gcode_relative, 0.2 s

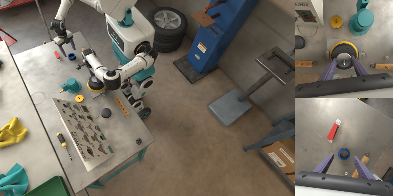R 410 -308 75, 0 0 -100, -95 -32 0, 82. L 353 34 88, 0 0 -100, 19 -98 0, 59. Base. Camera 526 801 1203, -32 -34 -88, -83 56 8

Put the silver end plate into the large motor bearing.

T2 G91 G1 X-0.2 Y0.4 Z-5.8 A0.0 B0.0 C0.0 S49.2
